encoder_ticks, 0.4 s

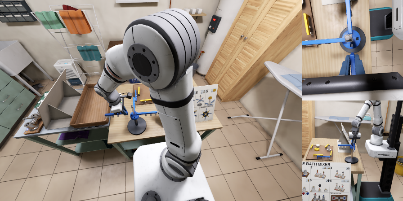R joints -44 15 122 -11 53 -37, 360 246 217, 0 -21 -98, -100 2 0, 11. Torso joints 530. Base. Head -9 51. Camera -1 138 756, 62 -10 -78, -16 -99 0
1544,2215,3435,1924,2646,1623,11,530,0,0,2048,1946,2629

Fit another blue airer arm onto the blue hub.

1569,2201,3465,1916,2626,1607,0,530,0,0,2048,1947,2629
